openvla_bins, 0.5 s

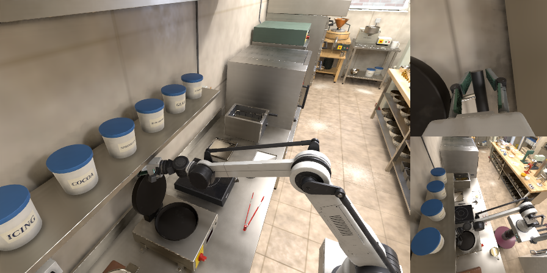R -345 141 1001, -99 4 15, -11 -85 -52, 36. Camera 1976, 0 -83 -56

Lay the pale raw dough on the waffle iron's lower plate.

202 125 120 112 140 140 85
